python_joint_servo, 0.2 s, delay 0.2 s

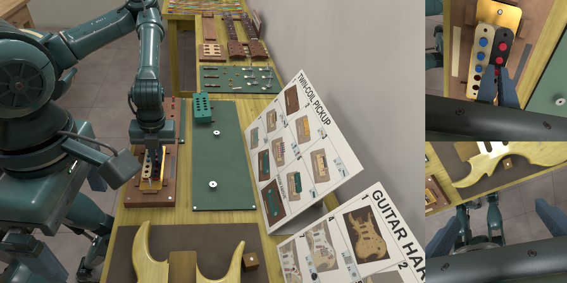R joints 145 48 -112 105 -50 102 -126, 364 -220 1162, 0 0 -100, 0 -100 0, 110. L joints 113 38 -114 123 -80 72 -3, 359 127 915, 0 0 -100, 99 13 0, 7. Torso joints 344. Base. Camera 525 -386 1471, -2 73 -68, 100 7 5
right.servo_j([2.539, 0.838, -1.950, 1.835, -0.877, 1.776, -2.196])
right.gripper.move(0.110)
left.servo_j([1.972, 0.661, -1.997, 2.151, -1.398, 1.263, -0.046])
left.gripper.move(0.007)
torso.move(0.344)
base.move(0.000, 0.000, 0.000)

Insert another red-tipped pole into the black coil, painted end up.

right.servo_j([2.540, 0.837, -1.949, 1.833, -0.876, 1.777, -2.196])
left.servo_j([1.972, 0.662, -1.997, 2.152, -1.397, 1.264, -0.046])
left.gripper.move(0.022)
